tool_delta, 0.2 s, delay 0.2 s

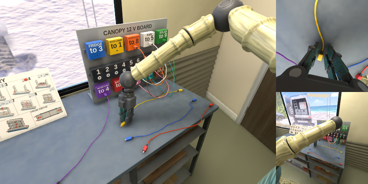R -80 562 589, -10 99 -12, 79 1 -62, 26. Camera 1439, -1 55 84, 100 3 0

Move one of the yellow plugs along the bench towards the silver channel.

R501501506500500500474
